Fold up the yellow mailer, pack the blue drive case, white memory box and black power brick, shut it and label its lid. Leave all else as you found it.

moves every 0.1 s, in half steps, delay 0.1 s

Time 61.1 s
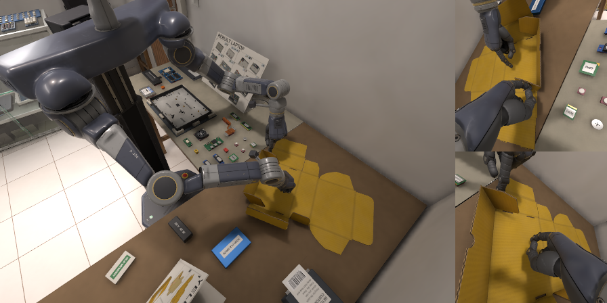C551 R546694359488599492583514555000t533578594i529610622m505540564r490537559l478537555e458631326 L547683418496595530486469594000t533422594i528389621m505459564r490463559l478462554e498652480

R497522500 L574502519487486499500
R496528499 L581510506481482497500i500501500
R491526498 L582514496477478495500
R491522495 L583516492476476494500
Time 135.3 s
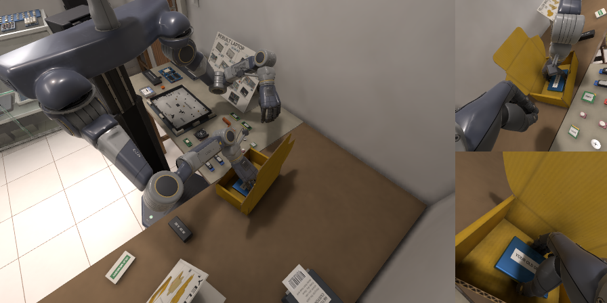C551 R520699371500600500579500439073t515504625i521592625m503592625r488592621l472589609e456632324 L537657421502599486488514598000t514460624i521451625m504451625r488449622l472447609e486657488

Rt500499500i500501500m501501500r500501500l500501500 Li501498500
Rt500498500i500502500m501503500r500503500 Li500498500
Rt500497500i500504500m500504500r500504500l500502499 Li500498500
Rt500497500i500504500m500505500r500505500l500504498 Li500498500
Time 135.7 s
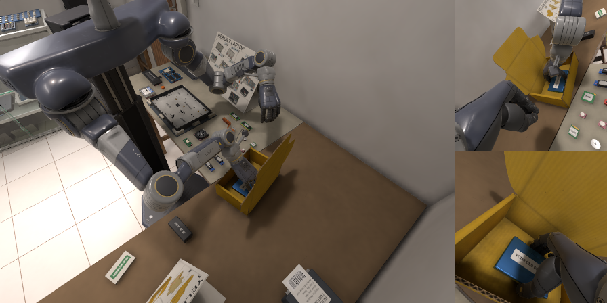C551 R520699372500600500579500439078t515501624i521595626m504593625r488595621l472590609e456632324 L537657421502599486488514598000t514460624i522451625m504451625r488449622l472447609e486657488

Rt500491500i500508500m500511500r500508500l500511495 Li500498500
Ri500506500m500512500l500509496 Li500498500
Rm500511500l500505498 Li500498500
Rt500498500m500507500l500502499 Li500498500
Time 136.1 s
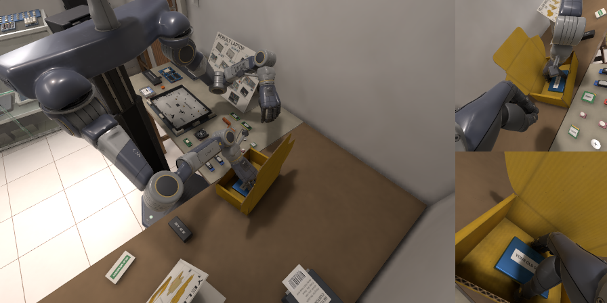C551 R520699372500600500579500439096t515492624i521603625m504604625r488602622l472600604e456632324 L537657421502599486488514598000t514460624i521451625m504451625r488449622l472447609e486657488

R497492500 Li500498500
R496454502m500502500l500501499
R496414502m500496500e511464485 Li501498500
R493398499m500494500l500501500e512454484 Li501498500
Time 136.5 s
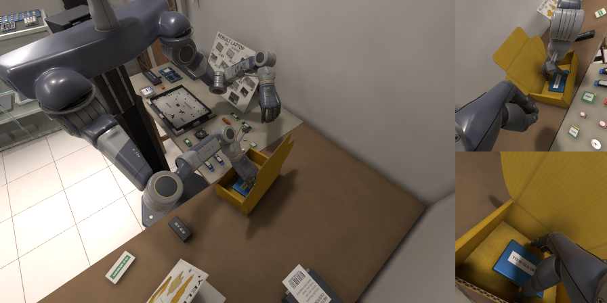C551 R520693372500600500579500439096t515491624i521602625m504609625r488602622l472601604e456631323 L537657421502599486488514598000t514460624i521451625m504451625r488449622l472447609e486657488

R492402500e508464488 Li501498500
R494440500e497506500 Li500498500
R497480500e484550512 Li500498500
Re475570521 Li500498500
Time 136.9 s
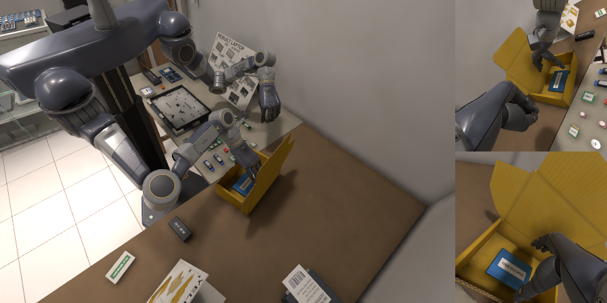C551 R519676372500600500579500439096t515491624i521602625m504603625r488603622l472602604e456629322 L537657421502599486488514598000t514460624i522451625m504451625r488449622l472447609e486657488

Re474568528 Li500498500
Re474564531 Li500498500
Re475560534 Li500498500
Re475556537 Li500498500
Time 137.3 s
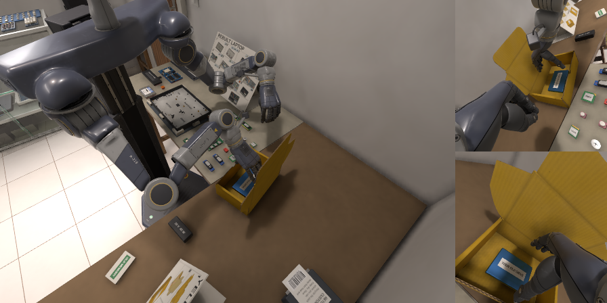C551 R519676372500600500579501439096t515491624i521602625m504603625r488603622l472602604e450643328 L537657421502599486488514598000t514460624i521451625m504451625r488449622l472447609e486657488

Re475552542 Li500498500
Re476548544
Re476542544 Li501498500
Re477538546 Li501498500
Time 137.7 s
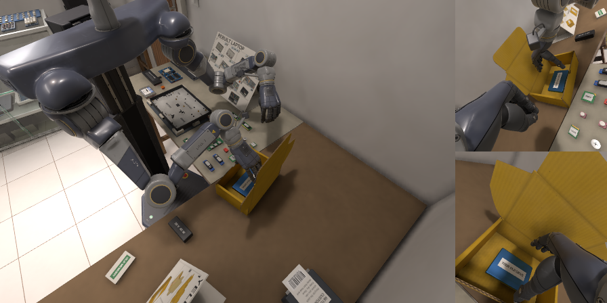C551 R519676372499600500579501439096t515491624i521602625m504603625r488603622l472602604e446652335 L537657421502599486488514598000t514460624i521451625m504451625r488449622l472447609e486657488

Re478534548
Re479530546 Li500498500
Re482524546 Li500498500
Re482522546 Li500498500
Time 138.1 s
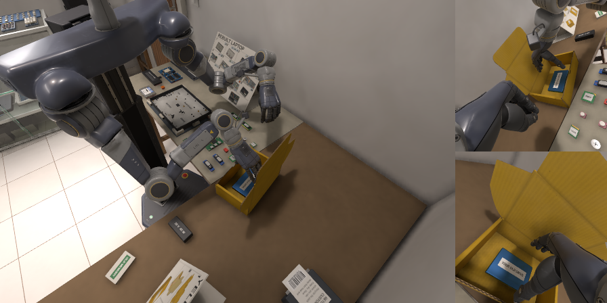C551 R519676372500600500579501439096t515491624i521602625m504603625r488603622l472602604e441659346 L537657421502599486488514598000t514460624i522451625m504451625r488449622l472447609e486657488

Re484518545 Li500498500
Re485516543 Li500498500
Re485512543 Li500498500
Re486510544 Li500498500
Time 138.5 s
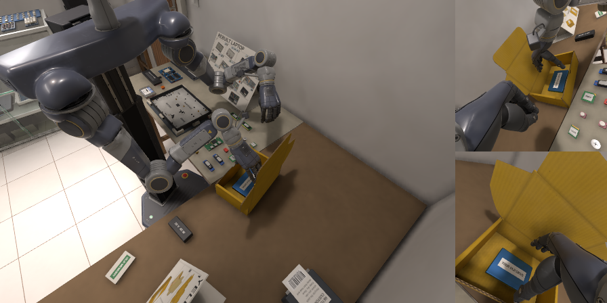C551 R519676372500600500579501439096t515491624i521602625m504603625r488603622l472602604e437664358 L537657421502599486488514598000t514460624i521451625m504451625r488449622l472447609e486657488

Re488508543
Re489506542
Re488504540 Li501498500
Re490502540 Li501498500
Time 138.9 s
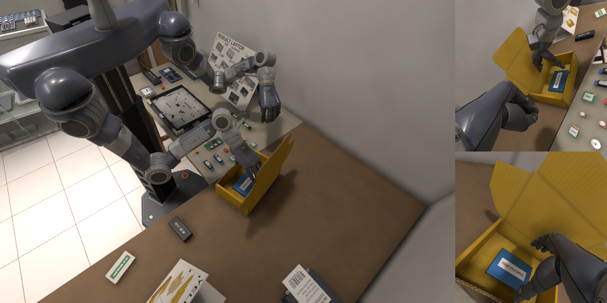C551 R519677372500600500579500439096t515491624i521602625m504603625r488603622l472602604e434666368 L537657421502599486488514598000t514460624i521451625m504451625r488449622l472447609e486657488

Re490500540
Re490498540 Li500498500
Rt500502500m500498500r500498500l500499500e490498540 Li500498500
R475490483503498497500t500511500i500492500m500489500r500490500l500493503 Li500498500
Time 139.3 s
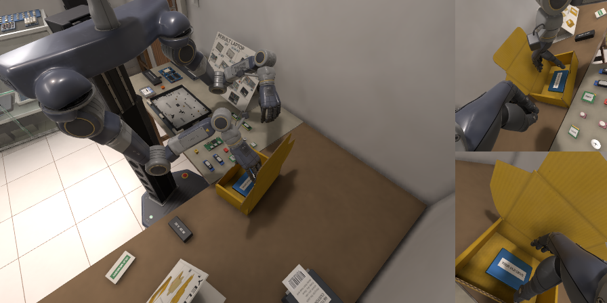C551 R519677372500600500579500439096t515492624i521602625m504602625r488602621l472601604e432666376 L537657421502599486488514598000t514460624i522451625m504451625r488449622l472447609e486657487

R444474460505494494500t500513500i500490500m500487500r500488500l500495503e459518492 Li500498500
R422476443507492493500t500510500i500490499m500489500r500490500l500498501e441526476 L496498499500500500500i500498500
R412490439508490491500i500497499l500498501e426528465 Li500498500
R412498436510490493500t500502500m500499500l500494503 Li500498500
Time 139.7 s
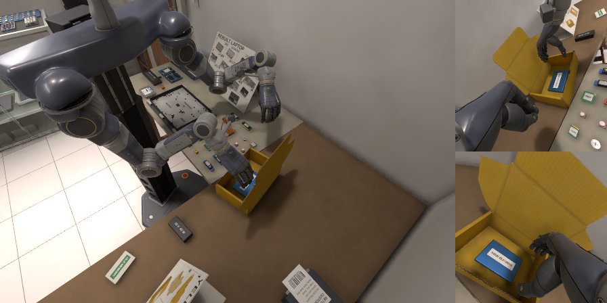C551 R505673361505600505582499443070t515504624i521591625m504589625r488590622l472596606e419671372 L536657421502599486488514598000t514460624i521451625m504451625r488449622l472447609e486657487

R414500437510490492500i500498500m500499500 L499498499
R414500437510490492500
R412500436510490492500 Li501498500
R414502437507492493500 L497498500i501498500
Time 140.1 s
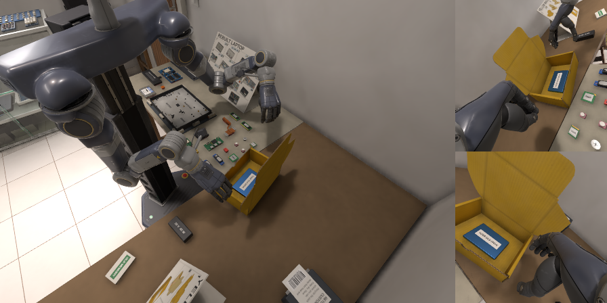C551 R486673347511599513587497450068t515505624i521589625m504588625r488589622l472591609e399673365 L537657421502599486488514598000t514460624i521451625m504451625r488449622l472447609e486657487

R412506439505492494500
R414510440 Li500498500
R415512441 Li500498500
R415514441e436480517 Li500498500
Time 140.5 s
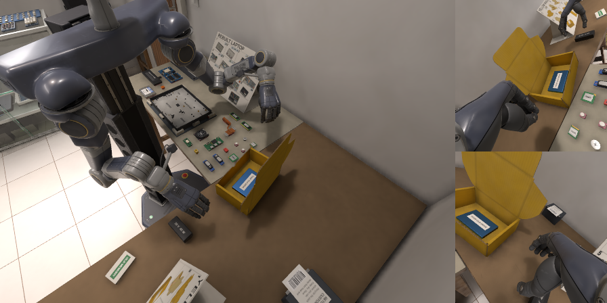C551 R467675334513598516588496453068t515505624i521589625m504588625r488589622l472590609e381671366 L536657421502599486488514598000t514460624i522451625m504451625r488449622l472447609e486657488

R415516441 Li500498500
R414518443 Li500498500
R414518443 Li500498500
R417518443 Li500498500
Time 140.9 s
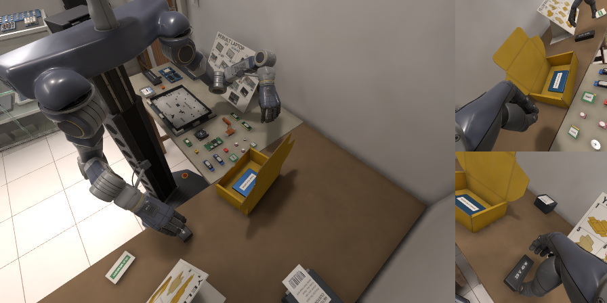C551 R450678322513598516588496453068t515505624i521589625m504588625r488589622l472590609e372667370 L536657421502599486488514598000t514460624i521451625m504451625r488449622l472447609e486657488

R417516443
R415516441e507504501
R415518441e507504490 Li501498500
R423520445497500503500 Li501498500
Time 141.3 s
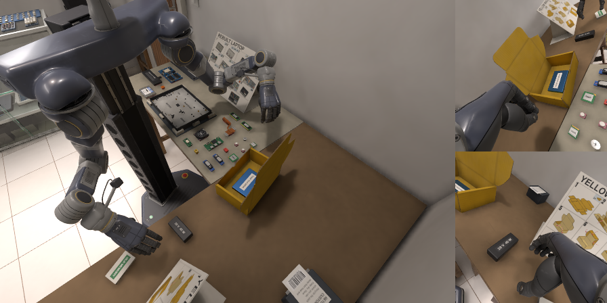C551 R430682308513598516588496453068t515505624i521589625m504588625r488589622l472590609e372667373 L537657421502599486488514598000t514460624i521451625m504451625r488449622l472447609e486657487

R431520451495500506500
R443520456489500509500 Li500498500
R451520458485502513500 Li500498500
R454522461482502514500 Li500498500
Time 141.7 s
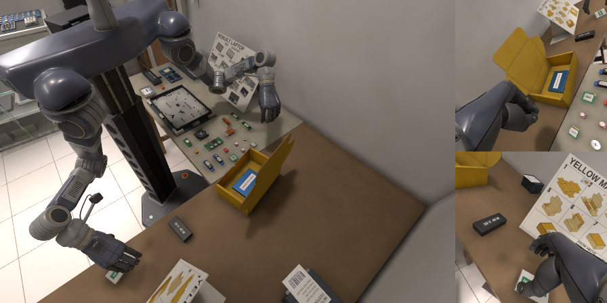C551 R418686298508599510588498453068t515505624i521589625m504588625r488589622l472590609e371666370 L536657421502599486488514598000t514460624i522451625m504451625r488449622l472447609e486657487

R456524462482502514500 Li500498500
R469516474488502510500 Li500498500
Li500498500
R499500499 Li500498500
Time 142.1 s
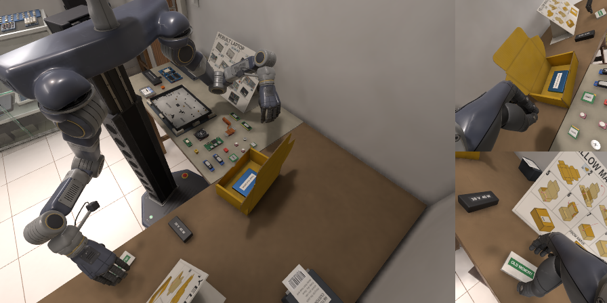C551 R410690291500600500588500452068t515505624i521589625m504588625r488589622l472590609e368665370 L536657421502599486488514598000t514460624i521451625m504451625r488449622l472447609e486657487

hold
hold
R497510500 Li501498500
R496528499 Li501498500
R496534499
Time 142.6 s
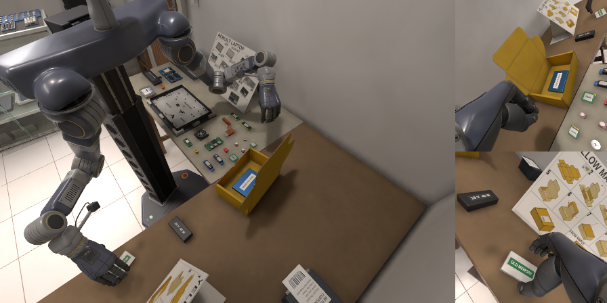C551 R410691291500600500588500452068t515505624i521589625m504588625r488589622l472590609e368665370 L536657421502599486488514598000t514460624i521451625m504451625r488449622l472447609e486657487

R499528499 Li500498500
R499524501 Li500498500
R499524501 Li500498500
R497516500 Li500498500
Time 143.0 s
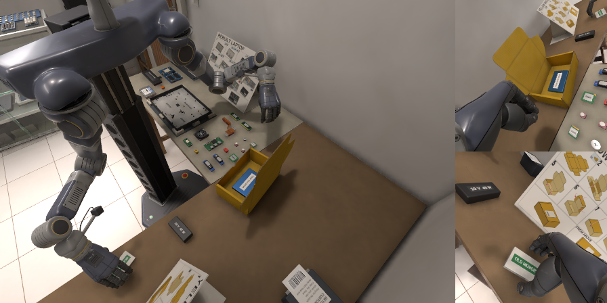C551 R410698290500600500588500452068t515505624i521589625m504588625r488589622l472590609e370666372 L536657421502599486488514598000t514460624i522451625m504451625r488449622l472447609e486657487

Li500498500
Li500498500
R499500501 Li500498500
hold
Rt500502500i500497500m500499501r500498500l500498500
Rt500505500i500494500m500495500r500495500l501494500 Li501498500
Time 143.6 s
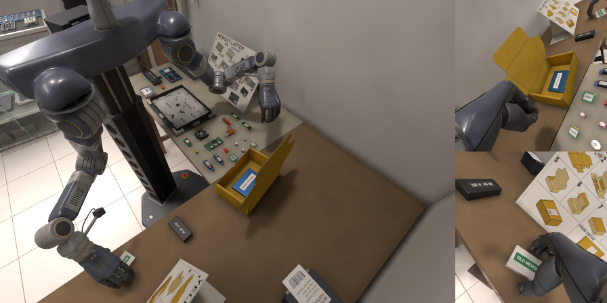C551 R410700290500600500588500452068t515505624i521589625m504588625r488589622l472590609e370666373 L536657421502599486488514598000t514460624i521451625m504451625r488449622l472447609e486657487

Rt500505500i500494500 Li501498500
Rt500505500i500494500m500495500r500495500l500495500
Rt500505500i500495500m500495500r500495500l500494500 Li500498500
Rt500504500i500495500r500495500l500494500 Li500498500
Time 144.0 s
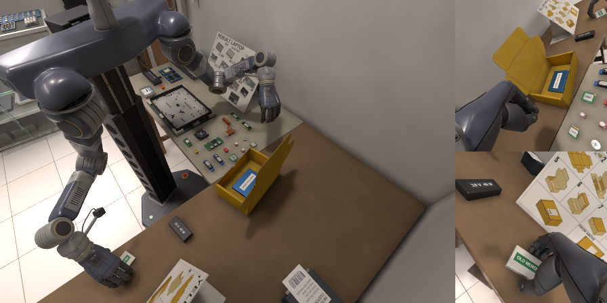C551 R410700291500600500588500452055t515512624i521581625m504583625r488583622l473582609e370666373 L536657421502599486488514598000t514460624i522451625m504451625r488449622l472447609e486657487

Rt500504500i500495500m500495500r500495500l500494500 Li500498500
Rt500504500i500495500m500495500r500495500l500494500 Li500498500
Rt500504500i500495500m500495500r500495500l500494500 Li500498500
Rt500504500i500495500m500495500r500495500l500495500 Li500498500
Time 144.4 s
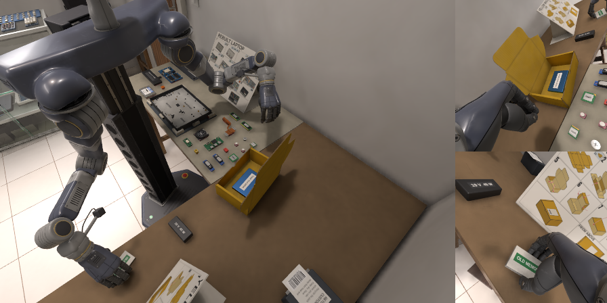C551 R410700291500600500588500452047t515515624i521577625m504577625r488577622l473575609e370666373 L536657421502599486488514598000t514460624i521451625m504451625r488449622l472447609e486657487

Rt500499500i500501500m500495500r500495500l500495500 Li500498500
Rt500504500i500499500m500501500r499500500l500501500
R497502500t500509499i500497500m500501500r500499500
Rt500514498i500495499m500500499 Li501498500
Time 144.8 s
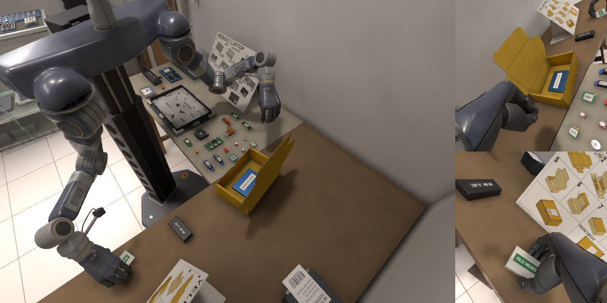C551 R410700291500600500588500452045t515515625i521576625m504576625r487575622l473572609e370666373 L536657421502599486488514598000t514460624i521451625m504451625r488449622l472447609e486657487

Ri500494499m500498499 Li501498500
Rt500512498i500492499m500495499l500498500e527512500
Re561524502 Li500498500
Re578526498 Li500498500
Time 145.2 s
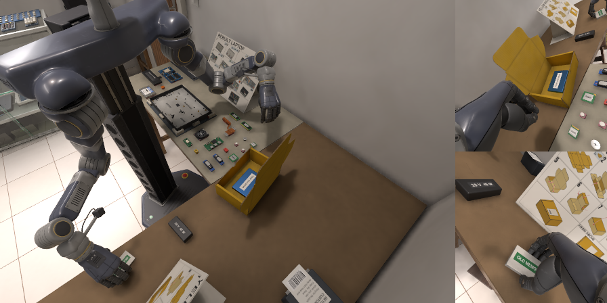C551 R410700290500600500588500452043t516517624i521576625m504575625r488575622l473572609e377668373 L536657421502599486488514598000t514460624i522451625m504450625r488449622l472447609e486657487

Rr500497499e580522495 Li500498500
Re578518492 Li500498500
Re570514488 Li500498500
Re557508488 Li500498500
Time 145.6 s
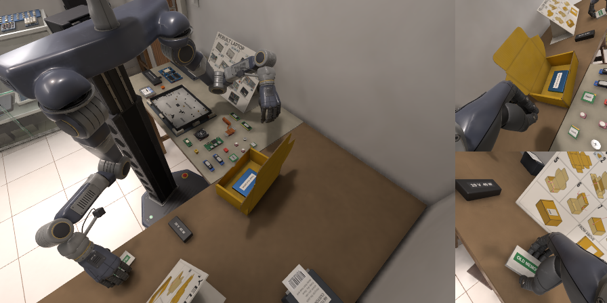C551 R410700290500600500588500452043t516517624i521575625m504575625r488575621l473571609e390672372 L537657421502599486488514598000t514460624i521451625m504450625r488449622l472447609e486657487

Re541504491 Li500498500
Re527502495
hold
Re511500497
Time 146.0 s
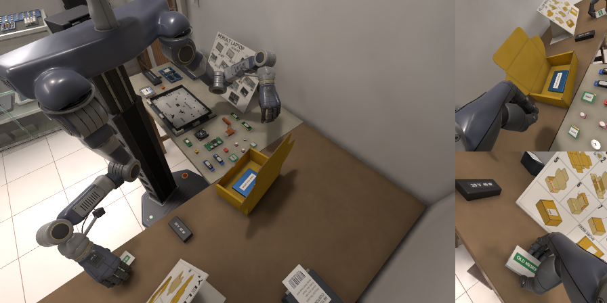C551 R410700290500600500588500452043t516517624i521575625m504575625r488575621l473571609e400673370 L536657421502599486488514598000t514460624i521451625m504450625r488449622l472447609e486657488

Li501498500
Rt498512498r500499500 Li501498500
Re507500498
Li500498500
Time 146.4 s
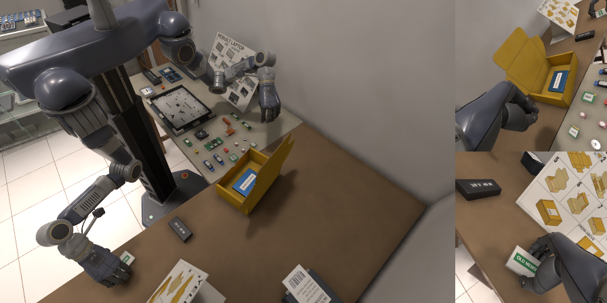C551 R410700290500600500588500452043t515517624i521575625m504575625r487575622l473571609e401673370 L536657421502599486488514598000t514460624i522451625m504450625r488449622l472447609e486657487

Li500498500
Li500498500
Li500498500
Li500498500
Li500498500
hold
R499500501t501512499i499493499e507500498
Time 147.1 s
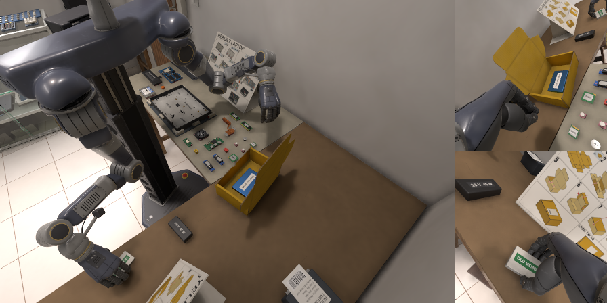C551 R410700290500600500588500452043t514517624i521575625m504575625r487575622l473571609e402673369 L536657421502599486488514598000t514460624i521451625m504450625r488449622l472447609e486657487

R500486503
R502466504
R521448519500490500500
R547440540500478500500
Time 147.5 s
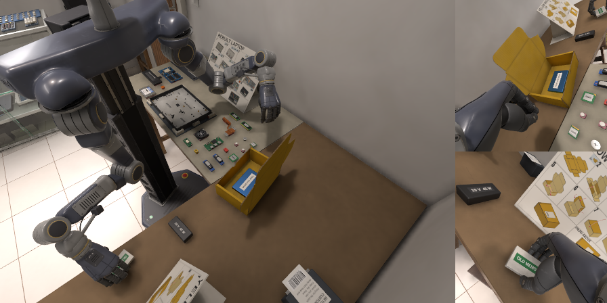C551 R411695291500600500588500453043t515517625i521575625m504575625r487575622l473571609e403673368 L536657421502599486488514598000t514460624i521451625m504450625r488449622l472447609e486657488

R563444552500472500500
R571456559501472499500
R576466559501472499500
R578474557501472499500
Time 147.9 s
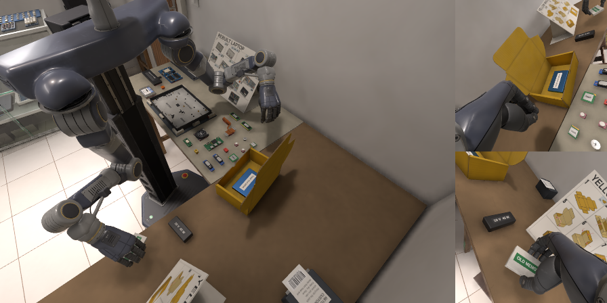C551 R425684303499600500596500472043t515517625i521575625m504575625r487575622l473571609e401673370 L536657421502599486488514598000t514460624i521451625m504450625r488449622l472447609e486657488

R580480557501472499500
R580480557501472499500
R580478557500472500500
R580480557499472499500
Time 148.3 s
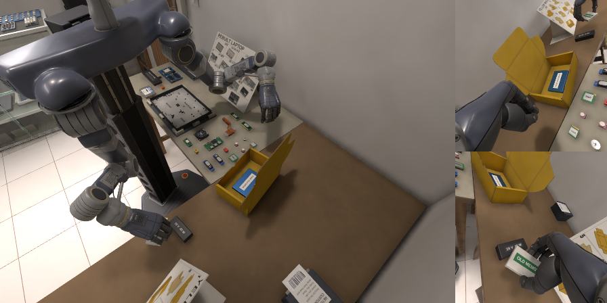C551 R446679317499600500600501496043t515517625i521575625m504575625r487575622l473571609e398673371 L536657421502599486488514598000t514460624i521451625m504450625r488449622l472447609e486657488

R580480557500472497500
R579480556501472499500
R579478556501472499500e519502455
R579480559501472499500e523500448
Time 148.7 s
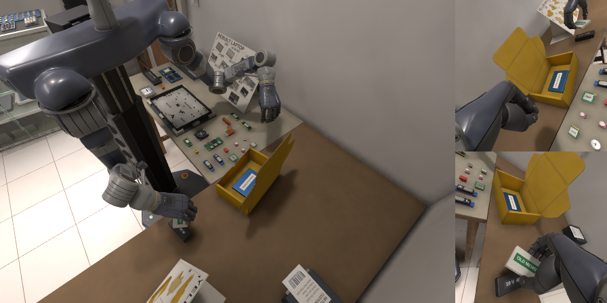C551 R462675329499600500599501515043t515517625i521575625m504575625r487575622l473571609e399673366 L536657421502599486488514598000t514460624i521451625m504450625r488449622l472447609e486657488

R579482559501472499500
R579484562501472499500 Lt501497499i501498500
R576488565500472497500 Li501498500
R575492566500472497500
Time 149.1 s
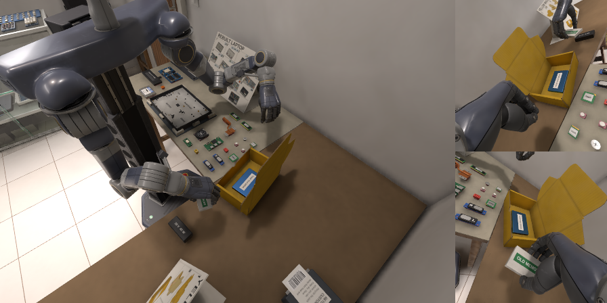C551 R482671344499600500592501539043t515517625i521575625m504575625r487575622l473571609e409672352 L537657421502599486488514598000t514460624i522451625m504450625r488449622l472447609e486657488

R575492566501472499500 Li500498500
R575492563501474499500 Li500498500
R576492565501474499500 Li500498500
R575492566501472499500 Li500498500
